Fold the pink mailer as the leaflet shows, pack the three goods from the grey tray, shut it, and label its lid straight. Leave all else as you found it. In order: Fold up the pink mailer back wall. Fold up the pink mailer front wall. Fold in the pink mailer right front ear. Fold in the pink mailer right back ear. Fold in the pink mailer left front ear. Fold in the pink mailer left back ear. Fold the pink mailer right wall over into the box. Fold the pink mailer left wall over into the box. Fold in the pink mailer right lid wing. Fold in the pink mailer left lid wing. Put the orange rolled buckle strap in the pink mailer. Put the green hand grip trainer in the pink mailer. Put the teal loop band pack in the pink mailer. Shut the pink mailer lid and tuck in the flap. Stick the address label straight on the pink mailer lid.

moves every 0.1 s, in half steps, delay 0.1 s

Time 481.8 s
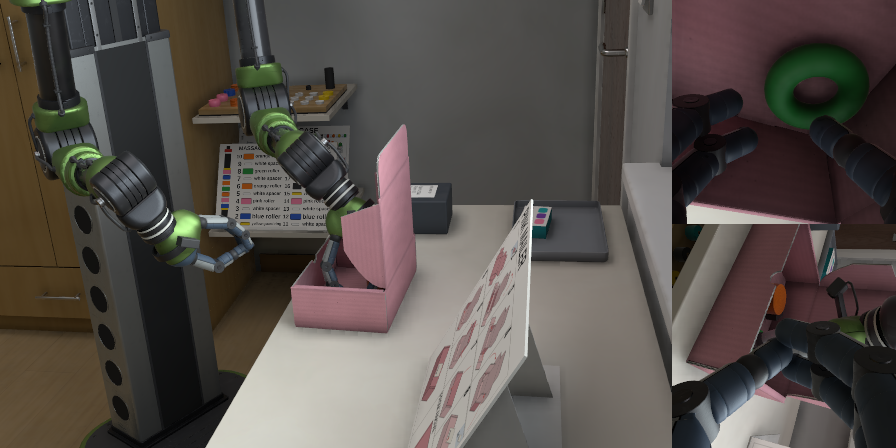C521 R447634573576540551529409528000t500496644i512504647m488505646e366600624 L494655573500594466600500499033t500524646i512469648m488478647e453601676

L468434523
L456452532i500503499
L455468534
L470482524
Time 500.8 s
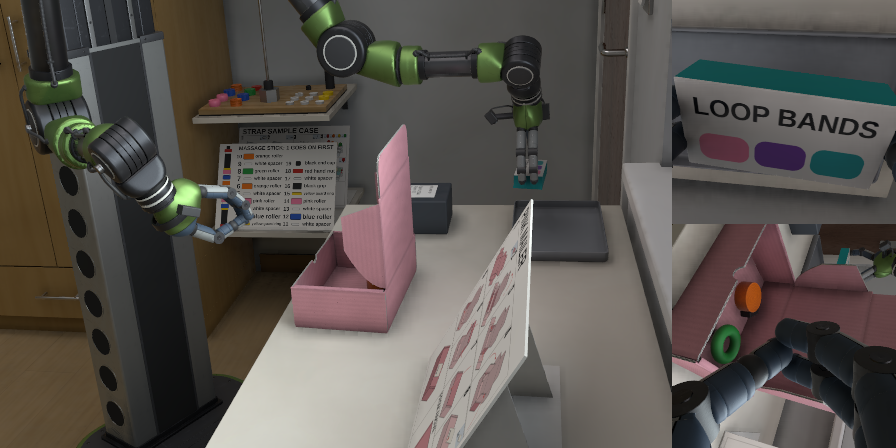C521 R450621570573540555527409530000t500496644i512504647m488505646e365587611 L585638657503599488529511595104t500561646i512440647m488439647e494572670

B518444558
B520440563
B521438566
L501498503 B522438566
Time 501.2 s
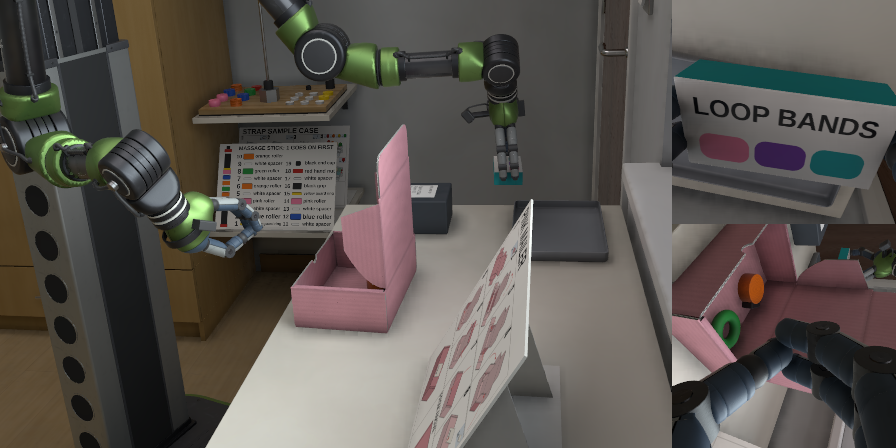C521 R454621557564540566522409534000t500496644i512504647m488505646e364587589 L575638664505599489514510598104t500561646i512440647m488439647e485572665

B521440563
B519445559
B516451552
B513459544
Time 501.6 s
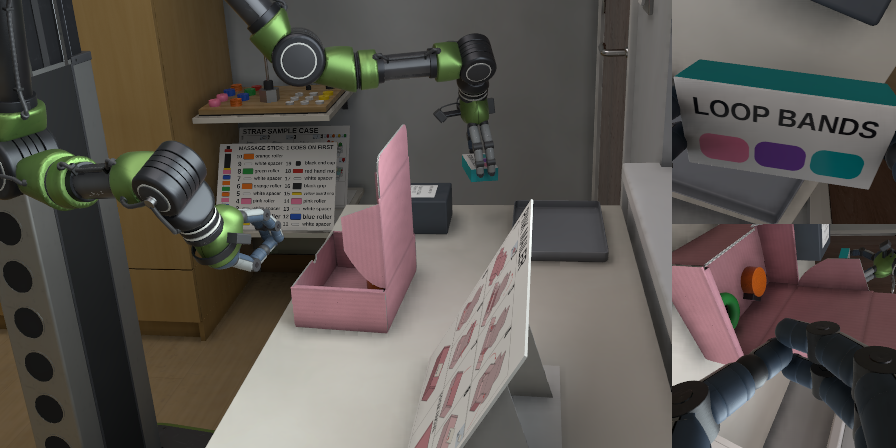C521 R464621544550540577516408537000t500496644i512504647m488505646e369587559 L562638672507599490495510599104t500561646i512440647m488439647e473572656

B510468533
B506479522
hold
hold
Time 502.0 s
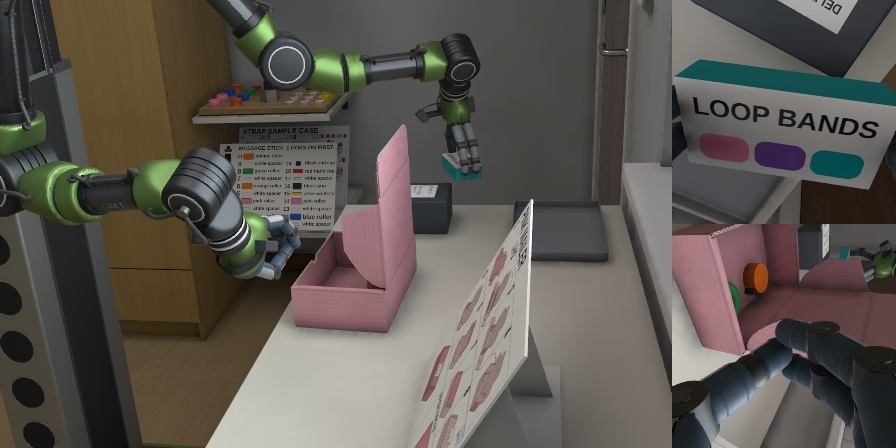C521 R469621538542540582512408539000t500496644i512504647m488505646e373587543 L554638676508599491485510598104t500561646i512440647m488439647e467572650

hold
hold
hold
hold
